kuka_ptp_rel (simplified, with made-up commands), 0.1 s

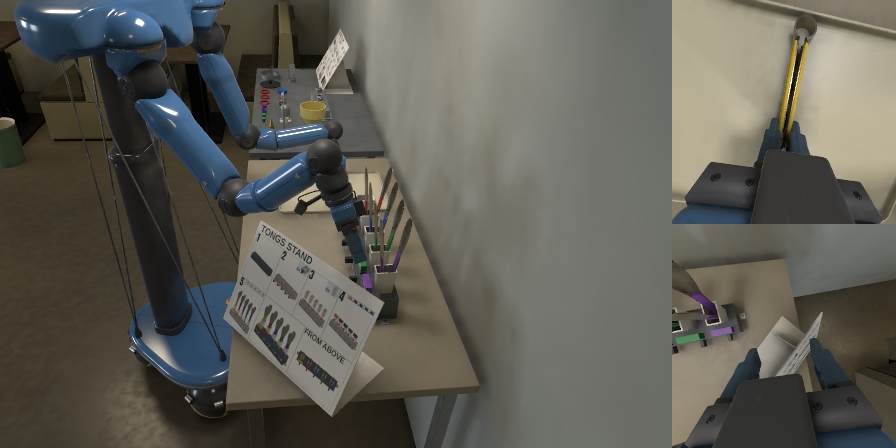R joints 23 43 91 0 -109 -37, 654 -458 330, 38 -17 -91, 20 -95 26, 71. L joints 18 11 88 14 -99 -92, 496 297 25, 6 -23 -97, -97 -24 0, 15. Torso joints 717. Base. Camera 699 -1289 992, -9 81 -58, 99 14 4

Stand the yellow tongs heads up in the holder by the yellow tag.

R: PTP_REL {A1 0.02, A2 -0.02, A3 0.06, A4 0.02, A5 -0.03, A6 -0.01}
L: PTP_REL {A1 -0.15, A2 -0.04, A3 1.29, A4 0.05, A5 -1.00, A6 1.18}
L: GRIP(7.5)
